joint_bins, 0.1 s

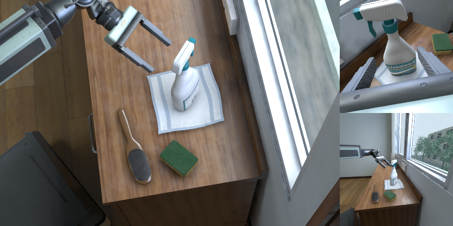R joints -1 11 -57 -74 80, 654 -199 201, 28 -80 -53, -94 -33 0, 84. Torso joints 586. Camera 261 -862 1557, 21 34 -92, 77 -64 -7

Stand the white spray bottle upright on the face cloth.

128 128 128 128 128 255 128
